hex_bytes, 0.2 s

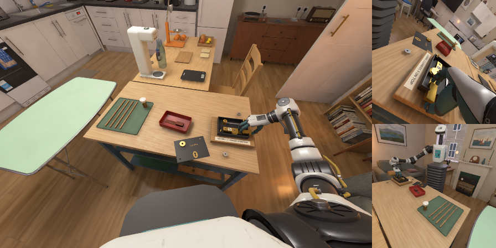R 365 613 410, -11 99 1, -98 -11 18, 55, tips 15 12 124, 24 82 126, 6 82 125, -10 41 62, -22 39 58. Base. Head -9 50. Camera 1424, 0 80 61, 100 0 0

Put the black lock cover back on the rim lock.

8008008008008008006EB80080080080080080080080080080080081780680580F800800800800800
